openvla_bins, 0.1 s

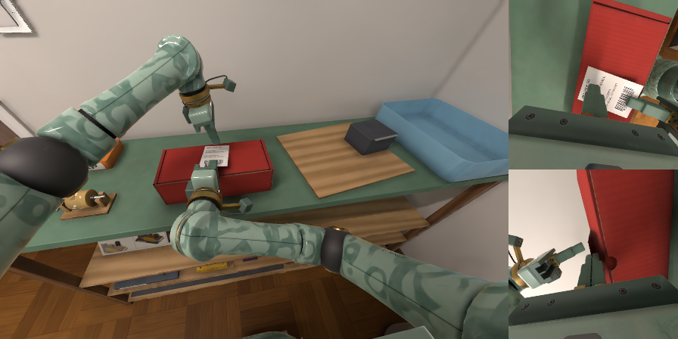R -109 -11 475, -7 -59 81, 1 81 59, 0. L -114 -87 518, 17 64 75, 17 73 -67, 0. Base. Head -10 46. Camera 449, 0 -70 -72

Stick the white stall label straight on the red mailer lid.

128 128 128 128 128 128 0 128 133 133 128 128 128 0 128 128 128 128 128
